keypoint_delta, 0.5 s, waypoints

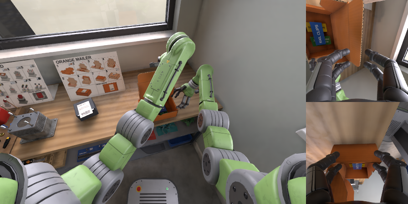R 164 633 502, -50 86 -13, 25 0 -97, 84, tips 18 -50 147, 18 50 147, -18 50 147, -18 -50 147. L 55 400 533, -15 80 59, -20 -60 77, 36, tips 18 26 147, 18 -26 147, -18 -25 146, -18 26 147. Base. Head 0 52. Camera 1565, 0 79 62, 100 0 0

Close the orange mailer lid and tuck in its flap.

R499512496502500507503502499t500500500i500500500m500499502r500499500 L497546517497488509498498505t500500500i500500500m500500500r500501500 B500500500
